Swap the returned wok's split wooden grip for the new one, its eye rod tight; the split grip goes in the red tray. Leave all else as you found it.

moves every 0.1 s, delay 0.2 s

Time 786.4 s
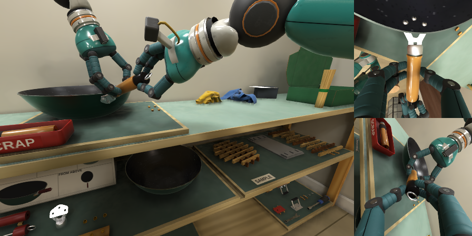C517 R482502332424531557513422561017t500479644i512511645m488516647e589502261 L465509345541591500553476581021t500520645i512482646m488482646e385446295

R498503500458518530500e477533490
R497502500459518530500
R497502501459518531500
R497502501461516529500t500516494i500490496m500484494
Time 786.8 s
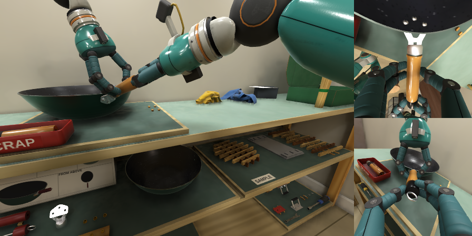C517 R482502332424531557556487582017t500479644i512511645m488516647e579517257 L465509345541591500553476581021t500520645i512482646m488482646e385446295

R497502501465514525500t500501500i500499500m500499500e475517493
R497501501475510517500t500499500i500501500m500501500
R497502500489505508500t500498500i500503500m500503500
R497502500t500497500i500504500m500503500
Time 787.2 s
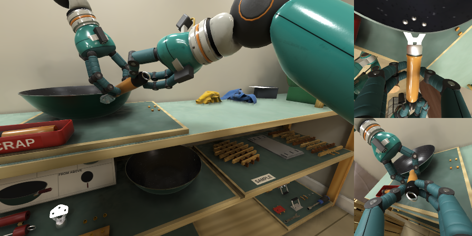C517 R483502332424531557564548560019t500478645i512512645m488516647e571524253 L465509345541591500553476581021t500520645i512482646m488482646e385446295

Rt500494500i500512501m500509500
Rt500493500i500514501m500508500
Rt500497501i500512501
R500499500502499498500t500501500i500505500
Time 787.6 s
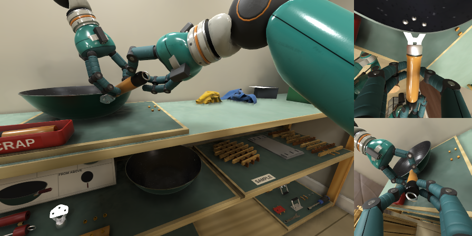C517 R482503332424531557563558552028t500474645i512517646m488521647e568526253 L465509344541591500553476581021t500520645i512482646m488482646e385446295

R500500500513494490500i500501500
R501501500525489481500t500502500i500499500
R501501499534486475500
R500500499539483471500e528475510
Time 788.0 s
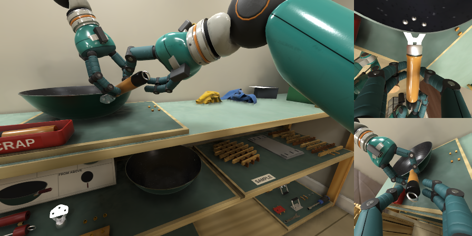C517 R482503332424532557565544562038t500472645i512527646m488527647e572523254 L465509345541591500553476581021t500520645i512482646m488482646e385446295

R500501500541482469500
R501501500541482469500
R501501499541482470500e524466510
R501500500541482469500
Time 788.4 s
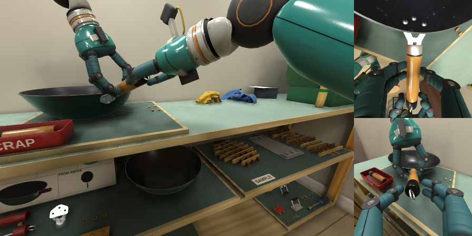C517 R482503332424532557554481582037t500473645i512527646m488527647e581514258 L465509345541591500553476581021t500520645i512482646m488482646e385446295

R502500500541482469500
R501500500541482469500
R501500500541482469500e512460509
R501500500541482469500
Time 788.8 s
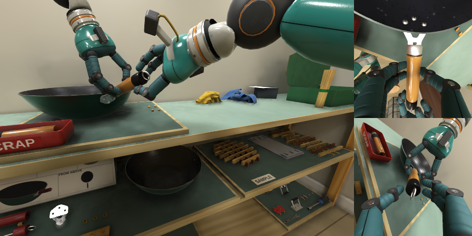C517 R482503332424532557503414551037t500473645i512526646m488527647e591496263 L465509345541591500553476581021t500520645i512482646m488482646e385446295

R501500500541482469500
R500500500541482469500
R500500500541482468500
R500499499541482468500
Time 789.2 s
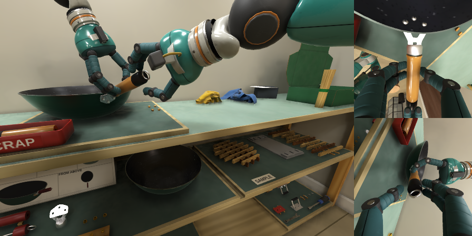C517 R481503331424531557459409495037t500473645i512526646m488527647e594483265 L465509345541591500553476581021t500520645i512482646m488482646e385446295

R501499499541482469500
R501500500541483469500
R500500500540483469500
R499500500540482469500
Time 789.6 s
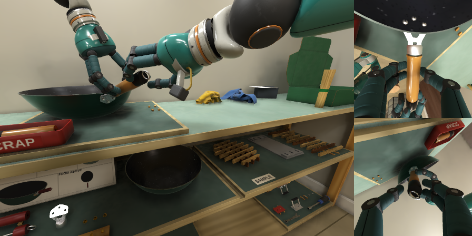C517 R481503331424531557435460435037t500473645i512526646m488527647e593470267 L465509345541591500553476581021t500520645i512482646m488482646e385446295

R500499500541482468500
R500500499541483468500t500504500i500496500m500495500
R500500499541483469500t500505500m500494500e489476502
R500499500540482469500t500505500i500495500m500494500
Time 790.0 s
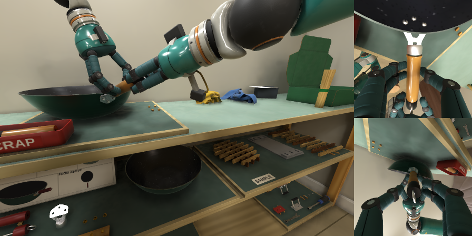C517 R481503331424532557460546421037t500473645i512526646m488527647e590457268 L465509345541591500553476581021t500520645i512482646m488482646e385446295

R500499500540482468500t500505500i500496500m500494500
R500500499541483468500t500505500i500496500m500494500
R499499499541483469500t500500499i500496500m500494500
R499500499540483469500t500499499i500496500m500499499
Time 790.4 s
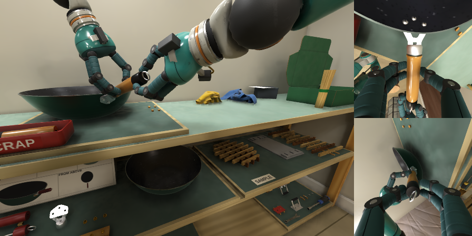C517 R481504330424532557504589455027t500477646i512522646m488520647e586449268 L465510344541591500553476581021t500520645i512482646m488482646e385446295

R500500499536484472500i500496500m500500499
R500500500527488479500i500496500 Lt500465480i500530485m500532483
R500500501504498496500i500496500
R500500500481508514500t500500501i500495500
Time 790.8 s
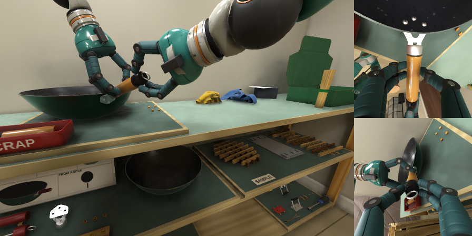C517 R480504330424531557549585518024t500476645i512517646m488518647e578439268 L465510344541591500553476581021t500520645i512482646m488482646e385446295

R501501500467515526500t500505499i500497499m500496499
R500501500461517531500t500517494i500490496m500488496
R500501500459517532500t500527488i500483492m500481492
R500501500458517532500t500523490i500485493m500483493
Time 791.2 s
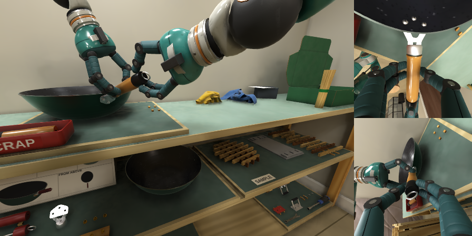C517 R481504330424531557532594491022t500477646i512513646m488517646e583446269 L465510344541591500553476581021t500520645i512482646m488482646e385446295

R500500500459518532500t500523490i500485493m500481493
R501500500459518531500e509519499
R501500500459518531500
R501500501459518532500
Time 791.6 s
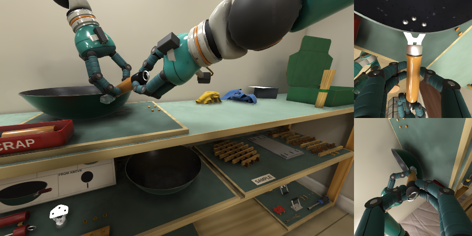C517 R481504330424532557486577438018t500479645i512512646m488517646e588454268 L465510344541591500553476581021t500520645i512482646m488482646e385446295

R500500501460518532500
R500500501460518531500
R500501501459518531500t500523490i500484493m500480492
R500501501459518531500t500527487i500481491m500477490e505523497
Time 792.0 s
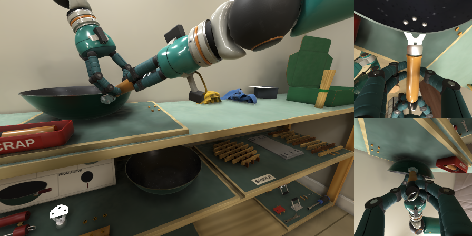C517 R481503330424531557441502420018t500479645i512512646m488517646e592466267 L465510345541591500553476581021t500520645i512482646m488482646e385446295

R500501501459518531500t500529485i500479490m500475489
R500502501459518531500t500530484i500478489m500474488
R501502501459518531500
R500502501458518530500
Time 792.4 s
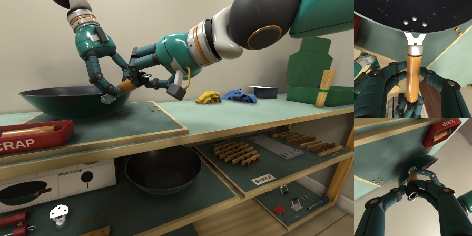C517 R481503330424531557439438451018t500480645i512512645m488517646e593474266 L465510345541591500553476581021t500520645i512482646m488482646e385446295

R500503501458518530500e495534495
R499503500458518530500
R499503500458518530500
R499503501458518530500
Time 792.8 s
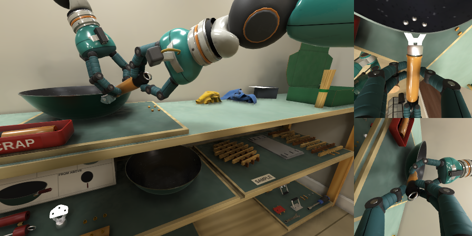C517 R481503331424531557474405516017t500480644i512512645m488517646e593488264 L465510345541591500553476581021t500520645i512482646m488482646e385446295

R498503500458518530500e482538491
R498503500458518530500
R497502500458518530500
R497502500458517530500
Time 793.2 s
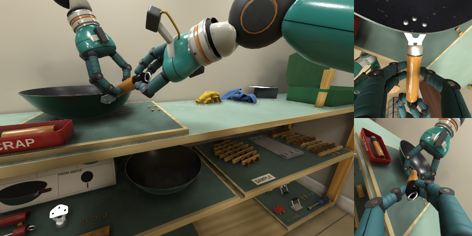C517 R482502331424531557526434571017t500480644i512512645m488517646e587505260 L465510345541591500553476581021t500520645i512482646m488482646e385446295

R497502500458517530500e473528490
R497502500459517530500t500523489i500484493m500480492
R497502500463515527500t500508497i500494498m500493498
R497502500470513522500t500499500i500501500m500501500
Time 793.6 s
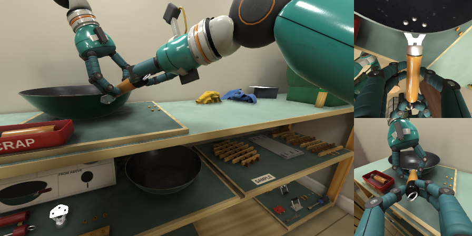C517 R482502332424531557562507578017t500480644i512512645m488517646e577519256 L465510344541591500553476581021t500520645i512482646m488482646e385446295

R497501500482507512500t500498500i500502500m500502500
R497501500494502504500t500498500i500503500m500503500
Rt500497500i500504500m500504500
Rt500494500i500513501m500507500
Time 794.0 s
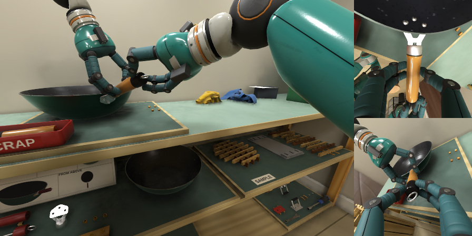C517 R482503332424531557563558552022t500477645i512513645m488519646e567527252 L464509344541591500553476581021t500520645i512482646m488482646e385446295

Ri500514501
Rt500498501i500512501
R500500500502499498500i500504500
R500500500513495490500t500501500i500499500e512492505
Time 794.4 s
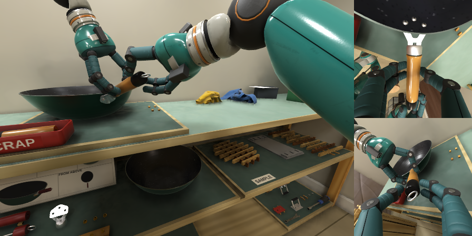C517 R482503332424531557563558552035t500472645i512524646m488524646e567527252 L465509345541591500553476581021t500520645i512482646m488482646e385446295

R500500500525490482500t500501500
R501500500534485475500
R501501499539483471500e529474511 L500500500
R501501499541482469500
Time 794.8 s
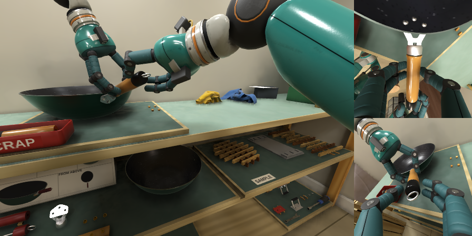C517 R482503332424531557565537566037t500472645i512527646m488526646e571524254 L465509345541591500553476581021t500520645i512482646m488482646e385446295

R501501500541482469500
R501500500541482469500
R501500500541482469500e522464510
R501500500541482469500
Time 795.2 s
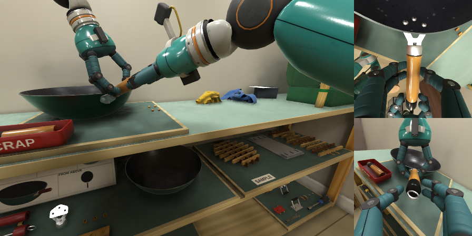C517 R481503331424532557540454579037t500472645i512526646m488526646e585509259 L465509345541591500553476581021t500520645i512482646m488482646e385446295

R501500500541482469500
R501501500541482469500e512460509
R501500500541482469500
R500500500541482469500
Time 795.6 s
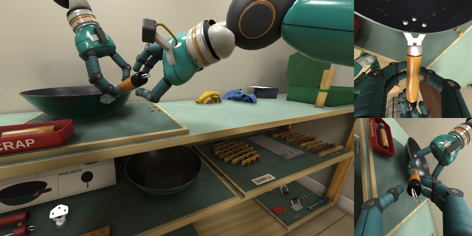C517 R481503331425532557496410544037t500472645i512526646m488526646e591497262 L465510345541591500553476581021t500520645i512482646m488482646e385446295

R500500500541482469500
R501500500541482469500
R501499500541482468500
R500499499541482468500
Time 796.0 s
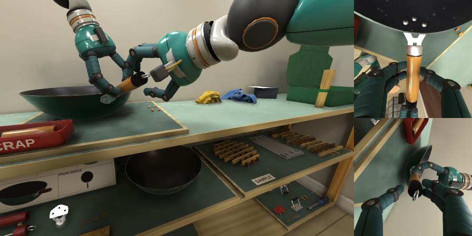C517 R481503331424531557449417478037t500472645i512526646m488526646e593481266 L465510345541591500553476581021t500520645i512482646m488482646e385446295

R500500500540483469500
R500500500540483469500
R500499500541482469500
R500499500541482469500
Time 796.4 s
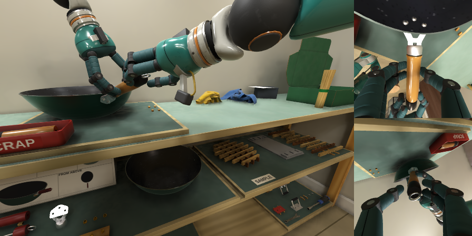C517 R481504330424531557437488423037t500472645i512526646m488526646e592466268 L465510344541591500553476581021t500520645i512482646m488482646e385446295

R500500500541483468500t500504500i500496500m500497500
R500500499541483468500t500505500m500496500e489473502
R500499499540482469500t500505500i500496500
R499499500540482469500t500505500i500496500m500496500
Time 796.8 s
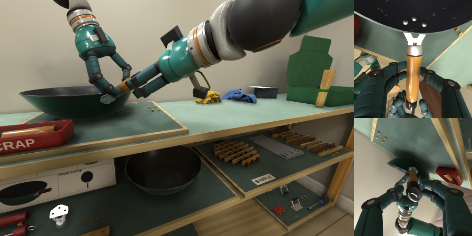C517 R480504330424531557471562427033t500474645i512525646m488525646e588455268 L465510345541591500553476581021t500520645i512482646m488482646e385446295

R499500499541483468500t500499500i500496500m500496500
R499500499541483468500t500499500i500496501m500496501
R499499499540483469500i500496501m500496501
R500499500536485472500i500495500m500496500 Lt500464480i500529486
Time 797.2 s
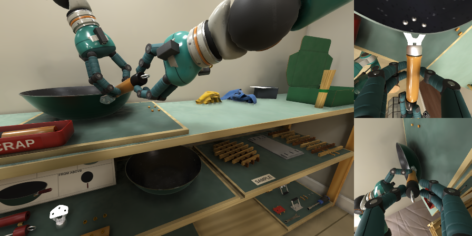C517 R480504330424531557524595479027t500476646i512520646m488520646e582445269 L465510344541591500553476581021t500520645i512482646m488482646e385446295

R500500500527488479500i500494500m500494500
R500500500504498497500i500494500m500497500e495496500
R500500501481508515500t500507498i500495498m500496498
R500500500467514525500t500520492i500486493m500487494
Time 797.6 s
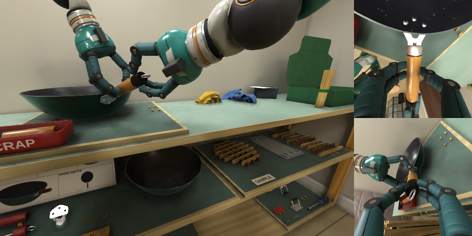C517 R480504329424532557554580528024t500475646i512516647m488516647e577438269 L465510344541591500553476581021t500520645i512482646m488482646e385446295

R500500500461517530500t500531485i500479489m500478490
R501501500459518532500t500531485i500478489m500478490
R501501500458518532500t500527488i500480491m500480491
R501501500458518532500t500524490i500482492m500482493
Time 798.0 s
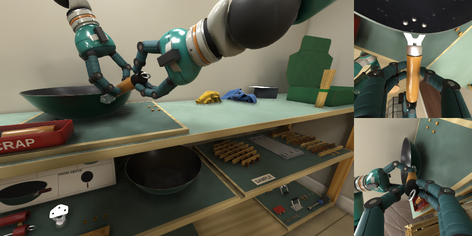C517 R480504330424532557527595483019t500478645i512514646m488515646e582445269 L465509345541591500553476581021t500520645i512482646m488482646e385446295

R501501500459518532500t500527487i500479490m500480491
R501501500460517532500t500530485i500477488m500478489
R501501501459517532500t500532484i500476488m500476489
R501501501459518531500
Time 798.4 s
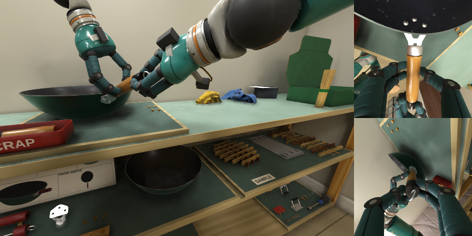C517 R480503330424532557467557425019t500478645i512514646m488514646e590459268 L465509344541591500553476581021t500520645i512482646m488482646e385446295

R500501500459518531500
R500502500459518531500
R500502501459518531500e504523497
R500502501459518531500
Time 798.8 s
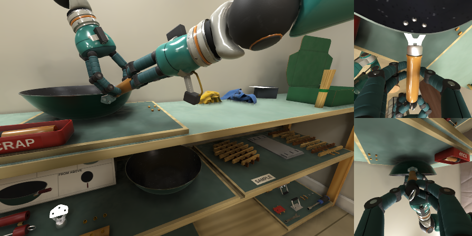C517 R480503330424531557438492422018t500478645i512514646m488514646e592466268 L465509345541591500553476581021t500520645i512482646m488482646e385446295

R500502501459518531500
R500503500458518530500
R499502501458518530500
R499502500459518530500
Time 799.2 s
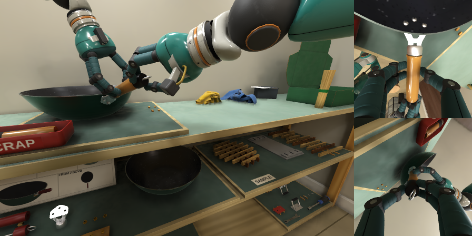C517 R481503330424531557444424466018t500479645i512514646m488514646e594478266 L465510344541591500553476581021t500520645i512482646m488482646e385446295

R499503500459518530500
R498503500458518530500e489538493
R498503500458518530500
R498502500458517530500
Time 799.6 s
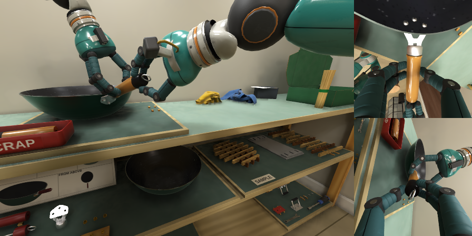C517 R481503331424531557493409540018t500479645i512514646m488514646e591498262 L465510344541591500553476581021t500520645i512482646m488482646e385446295

R497502500458517531500
R497502499458518530500
R497502499458517530500e474530490
R497501500458517530500
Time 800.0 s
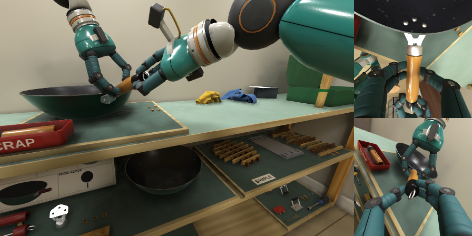C517 R482503332424531557538450578018t500479645i512514646m488514646e585510259 L465509345541591500553476581021t500520645i512482646m488482646e385446295

R497501500459517530500t500524489i500481491m500482492
R497501500463515527500t500509497i500493498m500494498
R497501500469512522500t500499500i500501500m500501500
R497501500482507512500t500498500i500502500m500502500
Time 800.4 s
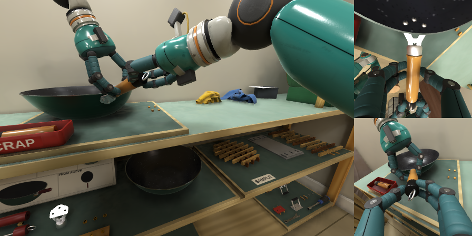C517 R482503332424531558565525572018t500478645i512514646m488514646e573523254 L464509345541591500553476581021t500520645i512482646m488482646e385446295

R497501500494502504500t500497500i500503500m500503500
Rt500497500i500504500m500503500
Rt500494500i500510500m500509500
R499499500t500497500i500511500
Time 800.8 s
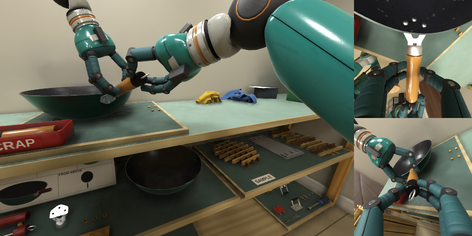C517 R482503332424531557563558552025t500475645i512518646m488517646e566528252 L464509345541591500553476581021t500520645i512482646m488482646e385446295

Rt500500501i500508500
R500499501i500502500
Rt500501500
hold
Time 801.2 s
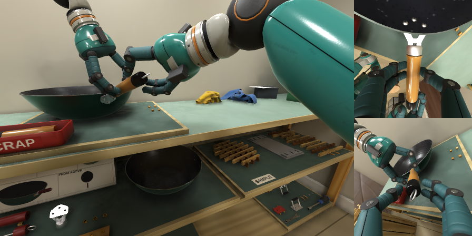C517 R482503332424532557563558552037t500472645i512527646m488525646e566527252 L465509345541591500553476581021t500520645i512482646m488482646e385446295

hold
R500500500513495491500e513492505
R500500500526489481500
R501501500535485474500
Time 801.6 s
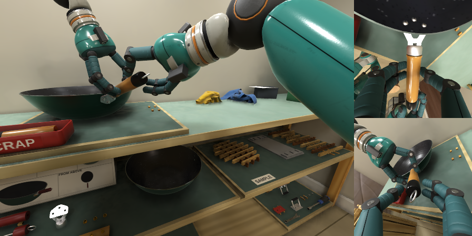C517 R481503332424531557564550558037t500473645i512527646m488526646e568526253 L465509345541591500553476581021t500520645i512482646m488482646e385446295

R501501499539483471500
R501501499541483470500e529472511
R501501500541482469500
R501501500541482469500
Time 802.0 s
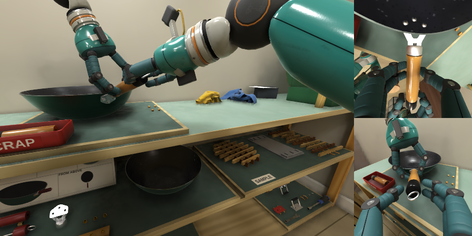C517 R481503332424532557558491581037t500473645i512527646m488526646e576519256 L465509345541591500553476581021t500520645i512482646m488482646e385446295

R501500500541482469500
R501500500542482469500e519462510
R501500500542482469500
R501500500541482469500
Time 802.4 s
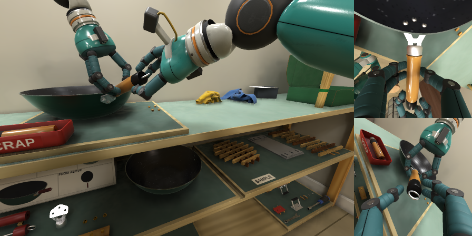C517 R481503331424531557509418557037t500473645i512527646m488526646e589501262 L465509345541591500553476581021t500520645i512482646m488482646e385446295

R501500500540482469500
R501500500541482469500
R501500500541482469500e503461507
R501500500541482469500
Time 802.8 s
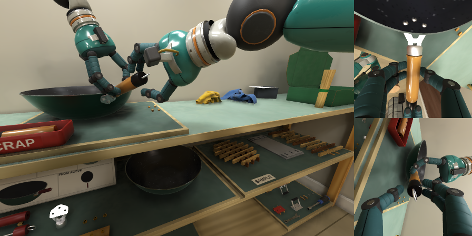C517 R481503331424531557459409495037t500473645i512527646m488526646e593485265 L465509345541591500553476581021t500520645i512482646m488482646e385446295

R501499500541483469500
R500500499541483468500
R500500500541483468500
R500499500540482469500
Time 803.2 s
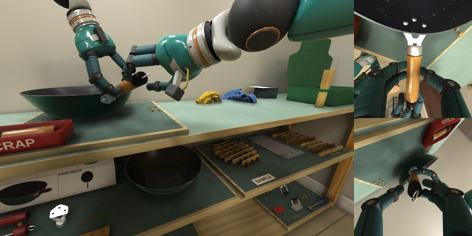C517 R481503331424531557435460436037t500473645i512527646m488526646e593471267 L465509345541591500553476581021t500520645i512482646m488482646e385446295

R500499500540482469500
R501499500541483469500
R500500500541483469500t500504500i500496500m500497500
R500500500540482468500m500496500
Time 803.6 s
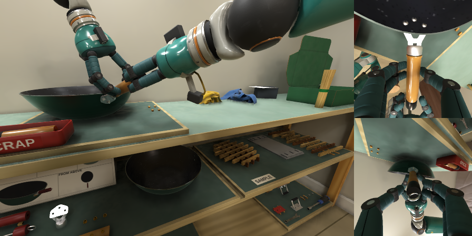C517 R480503330424531557454537419037t500473645i512527646m488526646e591461268 L465509345541591500553476581021t500520645i512482646m488482646e385446295

R500499500540482468500t500504500i500496500
R500499499541483469500t500504500i500496500m500496500
R499499499541483469500t500504500i500496500m500496500
R499499499541483468500t500499500i500496500m500496500e480471501
